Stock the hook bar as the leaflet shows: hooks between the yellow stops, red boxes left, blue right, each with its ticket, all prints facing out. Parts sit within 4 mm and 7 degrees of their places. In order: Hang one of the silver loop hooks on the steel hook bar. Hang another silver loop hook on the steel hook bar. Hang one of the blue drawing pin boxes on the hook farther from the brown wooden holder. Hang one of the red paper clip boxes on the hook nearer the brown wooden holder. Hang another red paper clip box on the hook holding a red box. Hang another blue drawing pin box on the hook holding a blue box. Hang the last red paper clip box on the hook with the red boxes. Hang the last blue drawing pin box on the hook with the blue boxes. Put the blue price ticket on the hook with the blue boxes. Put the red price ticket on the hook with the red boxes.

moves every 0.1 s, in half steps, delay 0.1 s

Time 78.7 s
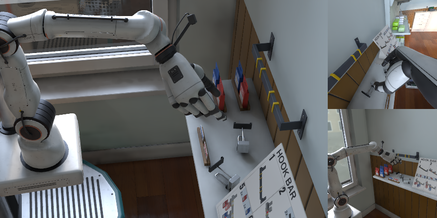C546 R538763508564577507512499401047t522520676i522614678m509562606r486557594l470556585e386727542

hold
hold
hold
hold
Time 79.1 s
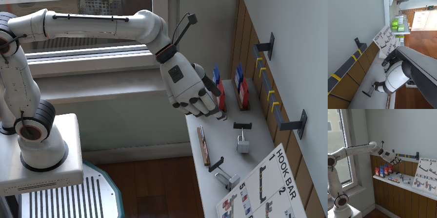C546 R538763508564576508512500401047t522520676i522614678m509562606r486557594l470556585e386727542

R496510498500508500500
R494520495500516500500
R493532490500524500500
R492536486501530502500
R491542484500534503500
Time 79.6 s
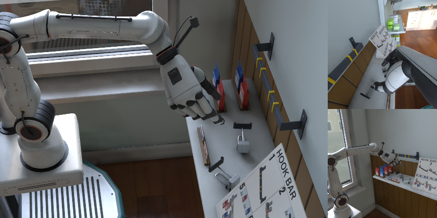C546 R537767507565576501501500400047t522520676i522614678m509562606r486557594l470556585e388726542

R491544484498536501500
R490546485498538501500
R491546484501538502500
R492546486501538502500
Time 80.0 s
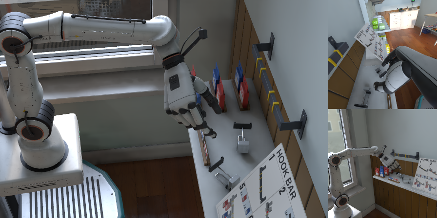C546 R535777502562576483474500403047t522520676i522614678m509562606r486557594l470556585e396727542

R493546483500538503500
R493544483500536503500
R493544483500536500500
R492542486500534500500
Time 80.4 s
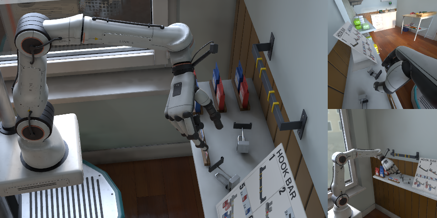C546 R533787498554577467448499414047t522520676i522614678m509562606r486557594l470556585e409728543

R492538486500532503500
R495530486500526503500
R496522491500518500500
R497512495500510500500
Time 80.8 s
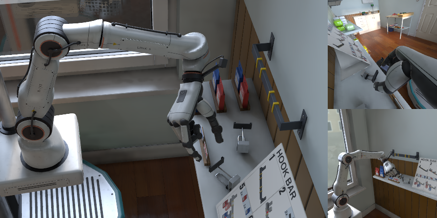C546 R531795494545577455430499429047t522520676i522614678m509562606r486557594l470556585e421731544

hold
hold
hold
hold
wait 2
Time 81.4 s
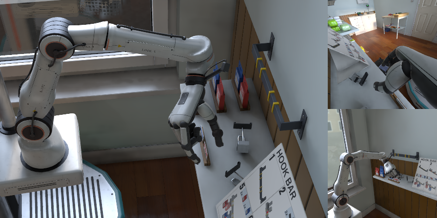C546 R530797493543577453427499432047t522520676i522614678m509562606r486557594l470556585e423732544

hold
hold
R497496500
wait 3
R513498494
R528498488500502500500
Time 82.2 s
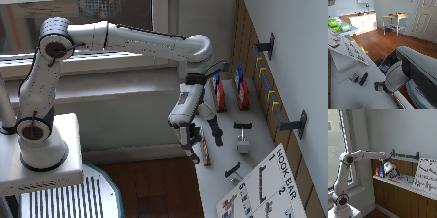C546 R531796493543577453427499432047t522520676i522614678m509562606r486557594l470556585e423732544

R540500484
R545500484500502500500
R541500486
R529500489
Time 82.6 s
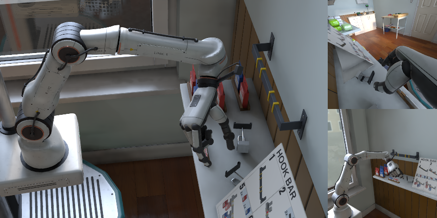C546 R540796490541578452425498433047t522520676i522614678m509562606r486557594l470556585e432736543

R515498494500500497500
hold
R497496500499500498500
hold
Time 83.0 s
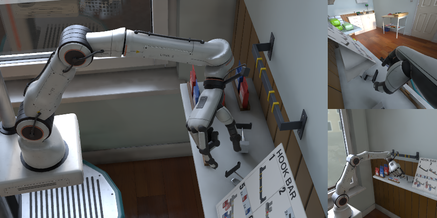C546 R543796489541577452425499434047t522520676i522614678m509562606r486557594l470556585e436738543

hold
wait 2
R505510494
R512522486
R515530482
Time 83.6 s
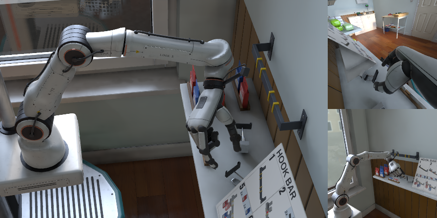C546 R544797488542577452425499434047t522520676i522614678m509562606r486557594l470556585e436739543

R513526484
R511522485
R510518486
R504510492
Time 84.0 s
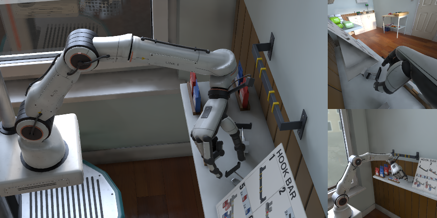C546 R547804485541577452425499434047t522520676i522614678m509562606r486557594l470556585e441741541

hold
hold
hold
hold
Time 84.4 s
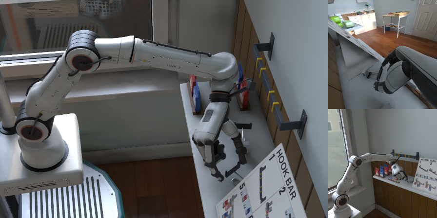C546 R548805484542577452425499434047t522520676i522614678m509562606r486557594l470556585e441742541

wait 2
Rt500508500i500495500
Rt500513500i500489500
Rt500513500i500488500
Rt499500500i500499500
Rt501508499i501492499m500500498r500500498l501500499
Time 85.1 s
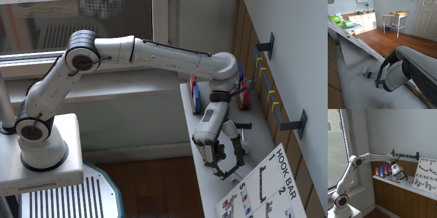C546 R548805484542577452425499434034t521529677i522606678m509562606r486557594l470556585e441742541

Rt501522495i502479495m500499495r500500496l501500496
Rt503535491i504466491r500500496
Rm500500495r500500496l501501496
R497486500t503535490i504465490m500500495r500500496l501501496
R496464501r500500496
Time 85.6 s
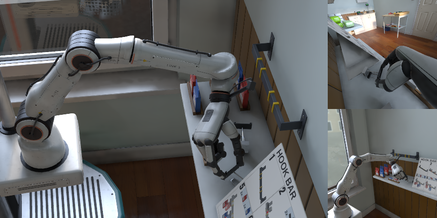C546 R548805484541577452425499434030t521532676i522603677m509561600r486557589l470556580e441742541

R492446503499492498500m500500496r500501496l500501497
R490436507498480497500m500500496r500501496l500501497
R488432511498472497500
R486434512499468496500m500500496r499501496l500501497
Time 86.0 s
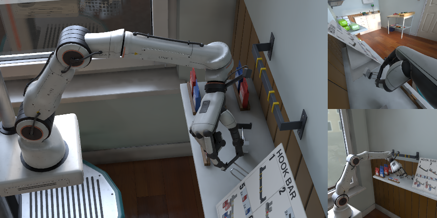C546 R547793485547576456432499426029t521532676i521603677m509561594r486558584l470558576e435738541

R488438514499464496500
R488438514499464496500i505466491m500501497r499502498l500501498
R488438514498466497500
R486436512498464494500m500502498r500502499l500501499
